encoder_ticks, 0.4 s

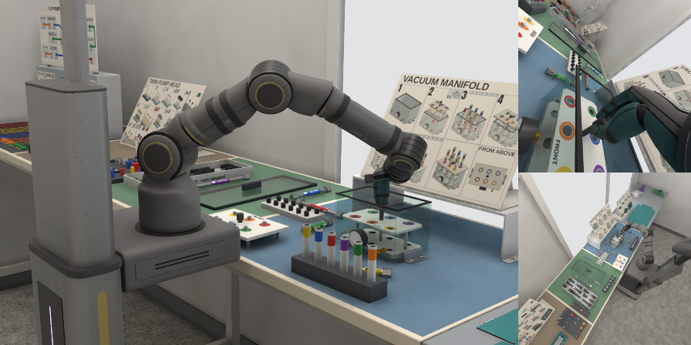R joints 56 50 21 75 40 71 -119, 502 -200 113, 19 22 -96, 50 82 29, 11, tips 13 27 104, 17 50 105, 4 50 106. Torso joints 583. Base. Camera -687 -1242 553, 61 76 -23, 78 -62 0
2687,2616,2287,2903,2503,2852,696,11,13,27,104,17,50,105,4,50,106,583,0,0,2048

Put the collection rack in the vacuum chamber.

2687,2617,2287,2903,2503,2851,695,22,13,20,104,17,57,105,4,59,105,583,0,0,2048
